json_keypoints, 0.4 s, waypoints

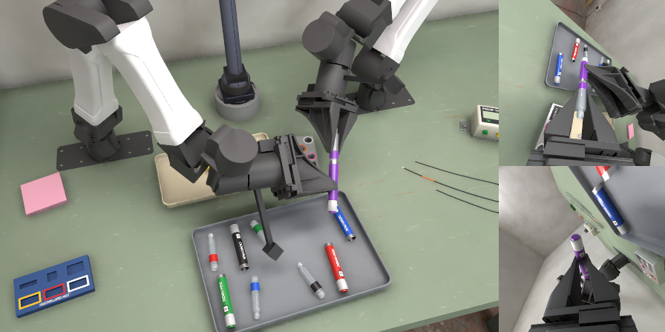R 333 88 100, -6 98 -17, -48 -18 -86, 14. L 273 116 128, 69 -40 -61, -1 -84 55, 14. Camera 731 -139 714, -61 14 -78, 24 97 -1
{"right": {"points": [340.0, -30.0, 119.9, 341.1, 91.1, 114.4, 324.5, 85.0, 84.8]}, "left": {"points": [190.2, 164.1, 200.6, 272.4, 101.6, 137.1, 272.6, 130.3, 118.3]}}

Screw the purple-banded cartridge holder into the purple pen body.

{"right": {"points": [339.8, -30.0, 119.9, 338.4, 90.3, 110.1, 326.6, 85.9, 89.1]}, "left": {"points": [190.3, 164.0, 200.7, 272.3, 90.6, 144.2, 272.8, 141.2, 111.4]}}
